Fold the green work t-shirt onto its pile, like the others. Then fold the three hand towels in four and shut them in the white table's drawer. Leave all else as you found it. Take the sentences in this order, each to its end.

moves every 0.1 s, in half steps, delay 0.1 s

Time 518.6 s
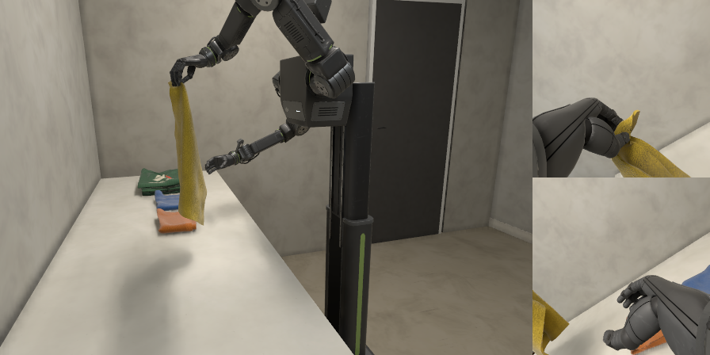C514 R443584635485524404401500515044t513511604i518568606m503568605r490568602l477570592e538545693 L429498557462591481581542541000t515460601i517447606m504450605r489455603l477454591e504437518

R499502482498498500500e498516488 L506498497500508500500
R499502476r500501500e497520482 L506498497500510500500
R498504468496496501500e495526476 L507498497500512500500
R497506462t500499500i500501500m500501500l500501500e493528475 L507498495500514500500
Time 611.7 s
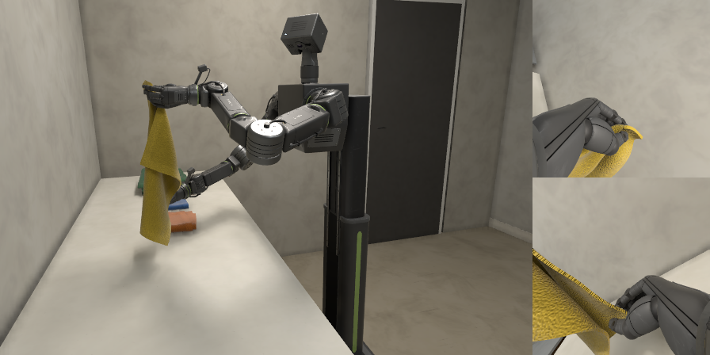C514 R408598555508517402400500492006t513528604i518547605m503547606r489545603l476548592e473578657 L412501535409483537540483590000t514458601i519447607m505452606r490458603l477457592e499536485

Rt500505500i500494499m500494500l501494499
Rt500506499i500493498m500495499r500496500
Rt500507499
Rt502520493i498489496m501494497l500499500
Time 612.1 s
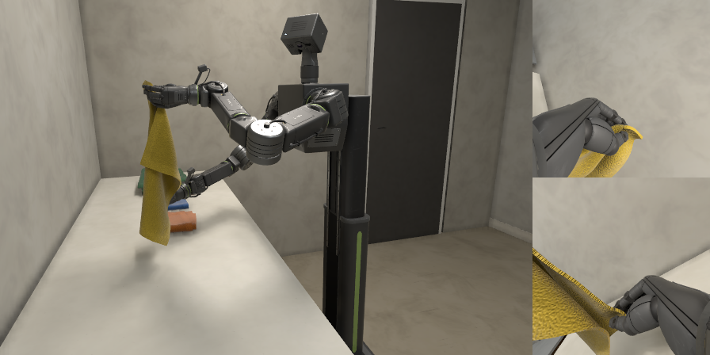C514 R408598555508517402400500492001t513529605i519544606m503541607r489539603l477541592e473578657 L412501535409483537540483590000t514458601i519447607m505452606r490458603l477457592e499536485

Rt504534483i497481491m501490494
Rt507543472i496475486m502486491
Ri497475486
hold
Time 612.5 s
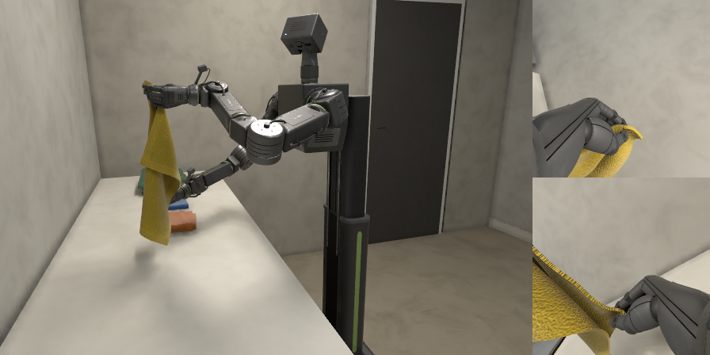C514 R408598555508517402400500492000t513531605i518544606m506542607r489538602l477540592e473578657 L412501535409483537540483590000t514458601i519447607m505452606r490458603l477457592e499536485

Rt507541473
hold
Rm502486492
hold
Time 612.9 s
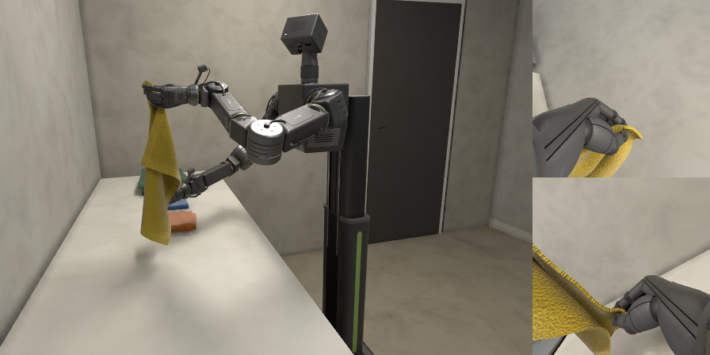C514 R408598555508517402400500492000t512532605i518544606m503541606r489538602l477540592e473578657 L412501535409483537540483590000t514458601i519447607m505452606r490458603l477457592e499536485

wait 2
R502496502 L504498499
R503494506502496502500 L506502497498502500500
R500488512504492501500 L507504493498506500500e515514491
R500482520509484502500 L509510484496512499500e528524484
R497474527511478504500 L512514477493518495500e541532478
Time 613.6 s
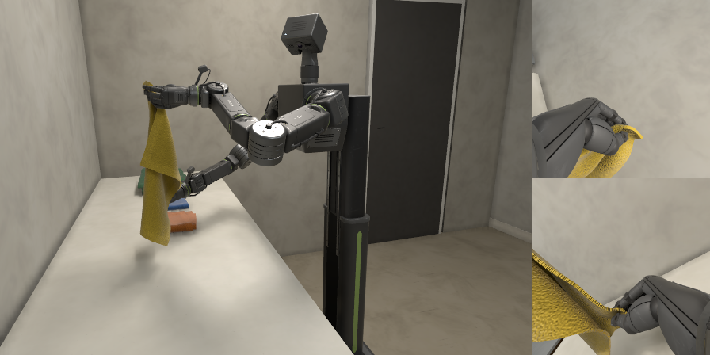C514 R409597556511519402401499489000t512532605i518544606m503541606r489538602l477540592e472576659 L413502534409484539541483589000t514458601i519447607m505452606r490458603l477457592e501536484

R496464533515472503500e450436538 L516520468489524494500e557532469
R493456540517468505500e450426538 L519526464487528494500e566528463
R494448544519464504500 L523532461485532495500e576524461
R493444546522462506500 L523536459485532495500e580514460
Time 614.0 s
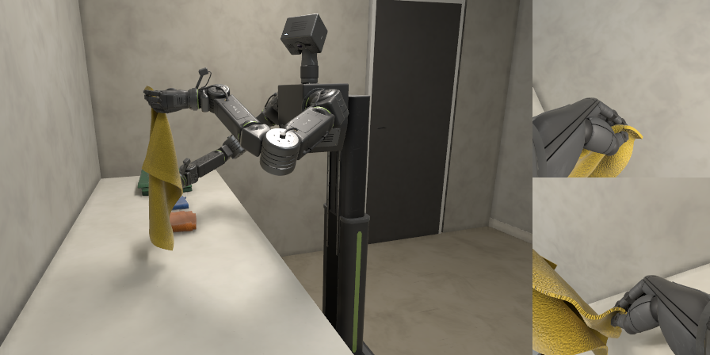C514 R408591561525527407404499474000t512532605i518544606m503541606r489538602l477540592e465567665 L415506529415490552553487584000t514458601i519447607m505452606r490458603l477457592e509541479

R495440546522462510500 L524540457485532495500e581510464
R493434546521466514500 L526542454485530497500
R495430546520470521500 L529548452487530498500
R495424548519472525500 L531552449485528499500
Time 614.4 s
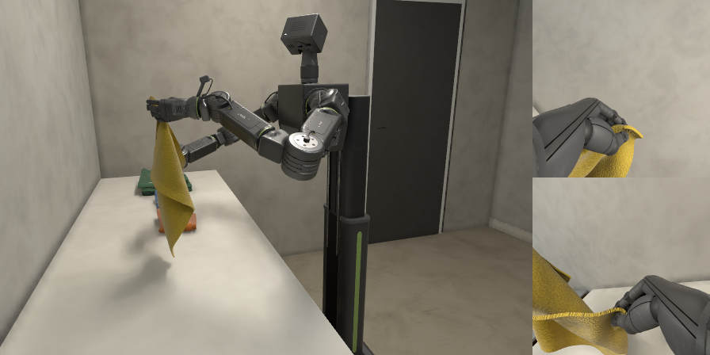C514 R407582569541540418411498454000t512532605i518543606m503541606r489538602l477540592e458553671 L419513522426497567567492574000t514458601i519447607m505452606r490458602l477457592e522543473

R497418547519472527500 L533558449487528498500r500501500
R497414545517472527500 L531560451485528499500m499513493
R497412539518474529500 L530562457487528498500
R498412531518474529500 L528562466487526498500
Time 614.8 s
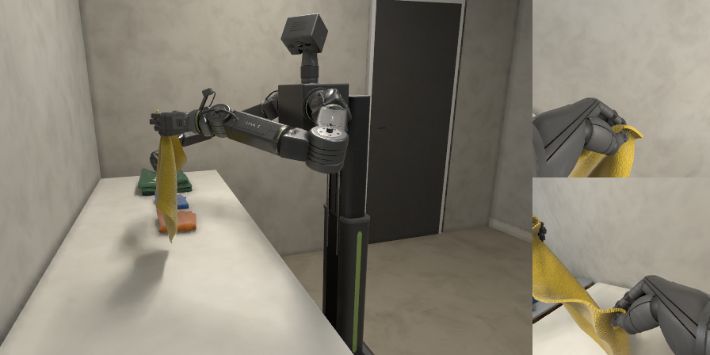C514 R406569577546555430420491440000t512533605i518543606m503541606r489538602l477540592e456543676 L424523514438503578578497562000t514458601i519447607m505452606r490459603l477457592e536538467

R502412520514480532500 L524560477490522500500
R506414511511484535500e492448510 L522558488492520500500
R509416506508490539500 L520558496494518499500
R511416504504492542500 L521558502493516497500
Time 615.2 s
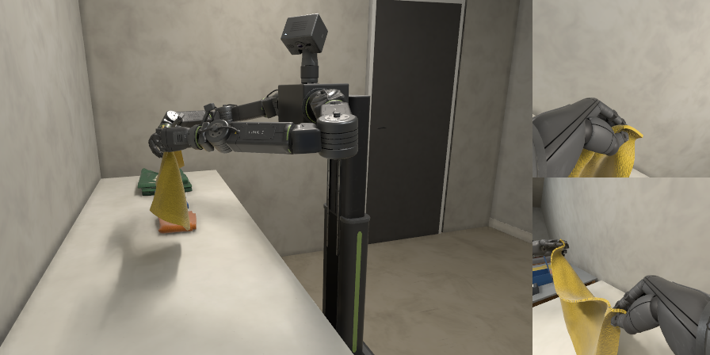C514 R406556581541569440430482431000t512533605i518543606m503541606r489538602l477540592e454534678 L428533511449508585586500552000t514458601i519447607m505452606r490459603l477457592e542530465

R513416504502494544500 L520560506493514497500
R513416504502494544500 L518560509495514497500
R513416504502496544500 L516560507495514497500
R515418501502496542500 L511558506495514497500
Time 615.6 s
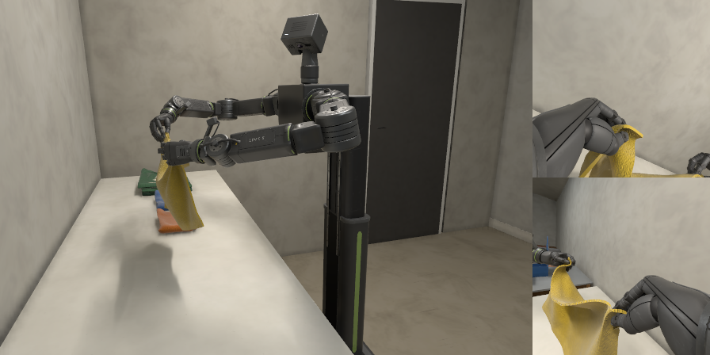C514 R407542581525578443439467428000t512533605i518544606m503541606r489538602l477540592e455527682 L431543511456511589590500544000t514458601i519447607m505452606r490459603l477457592e542526464

R515418501500496543500e507464515 L509558506495514497500
R516420501500498543500 L505558507496512499500
R518420499498504543500 L502558512496510499500
R519424492498510541500 L499558518496508499500
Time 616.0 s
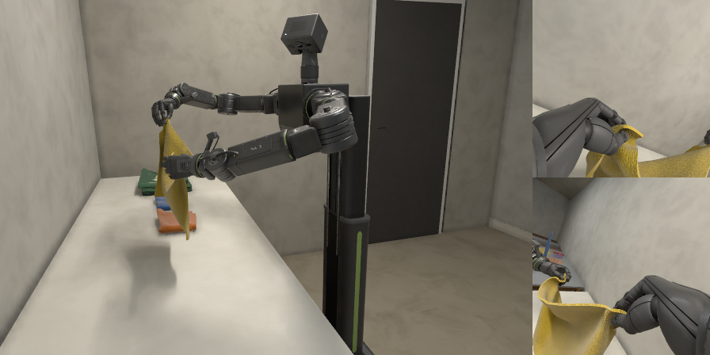C514 R409529581505583444450454427000t512533605i518544606m503541606r489538602l477540592e456521684 L432553512463513592593500538000t514458601i519447607m505452606r490459603l477457592e539526465

R521424484496514542500 L497558527496508499500
R524426477495516540500 L495556536498508498500
R526428468495518540500 L492556544498508498500
R528430464495516540500 L491554549498506498500
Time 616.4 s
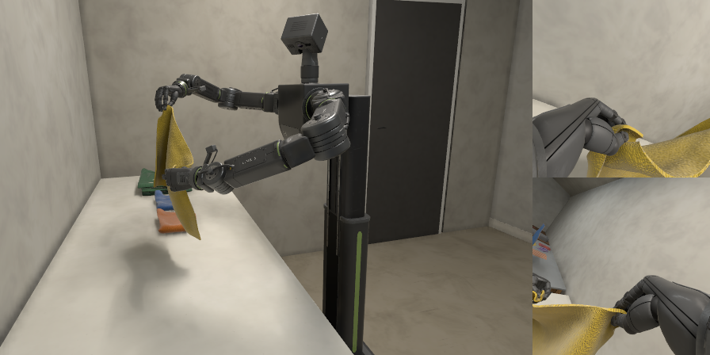C514 R411517578481580444456442431000t512533605i518544606m503541606r489538602l477540592e457515686 L431563516467515593594500533000t514458601i519447607m505452606r490459603l477457592e535530466

R525436463495514538500 L491548549496506499500
R524444467496512531500 L492542544
R519458474497510525500 L495532536498504500500
R515468481496508519500 L497524527
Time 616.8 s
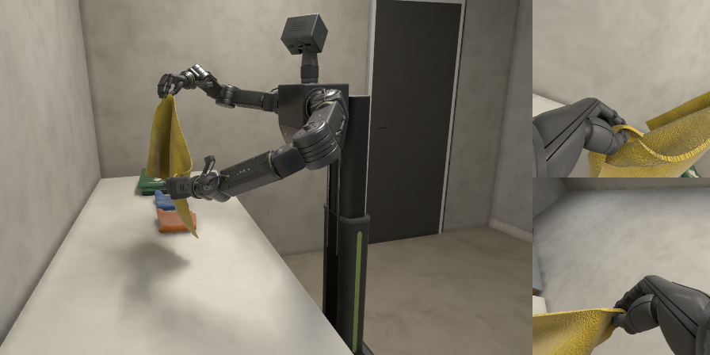C514 R414507572461574444464432436000t512533604i518544606m503541606r489538602l477540592e455512683 L430571524471517594595500530000t514458601i519447607m505452606r490459603l477457592e530536468

L499512518
R505490495
hold
hold
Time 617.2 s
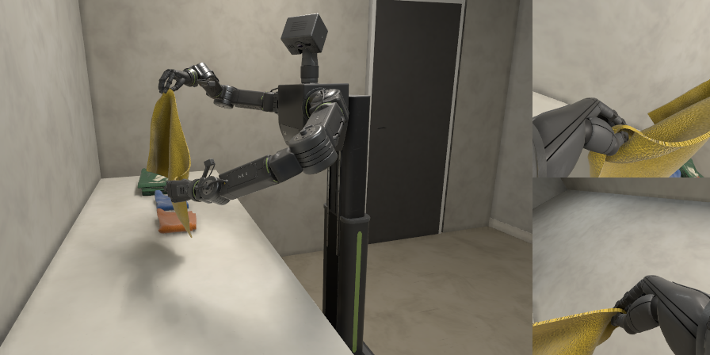C514 R415503570455570445466429438000t512533604i518544606m503541606r489538602l477540592e454512680 L429574526471517594596500529000t514458601i519447607m505452606r490459603l477457592e528538469

hold
hold
hold
R503498504 L500498502
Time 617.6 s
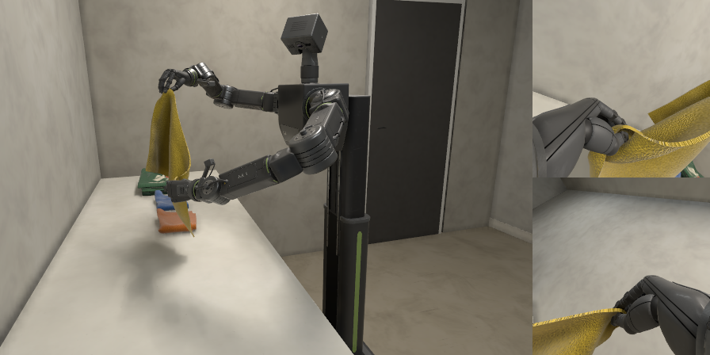C514 R415503570455570444467429438000t512533604i518544606m503541606r489538602l477540592e454512680 L429574527471517594596500529000t514458601i519447607m505452606r490459603l477457592e528539469

R503498506
L501498504
hold
hold
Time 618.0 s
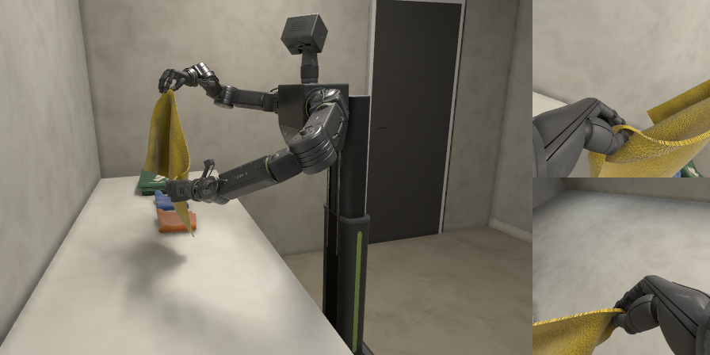C514 R415503570455570444466429438000t512533604i518544606m503541606r489538602l477540592e454512680 L429574527471517594596500529000t514458601i519447607m505452606r490459603l477457592e528539469

hold
hold
hold
hold
